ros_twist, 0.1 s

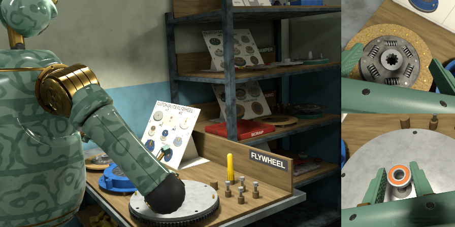R 441 -169 108, 81 8 -58, 10 -100 0, 39. L 571 426 146, 76 1 -65, 2 -100 0, 110. Base. Camera -384 -945 577, 72 67 -19, 67 -74 -7

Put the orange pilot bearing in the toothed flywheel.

right_twist: {linear: {x: -0.017, y: 0.002, z: -0.052}, angular: {x: 0.00, y: 0.00, z: 0.00}}
right_gripper: {position: 0.029}
left_twist: {linear: {x: 0.000, y: 0.000, z: 0.000}, angular: {x: 0.00, y: 0.00, z: 0.00}}
left_gripper: {position: 0.110}
cmd_vel: {linear: {x: 0.000, y: 0.000}, angular: {z: 0.00}}
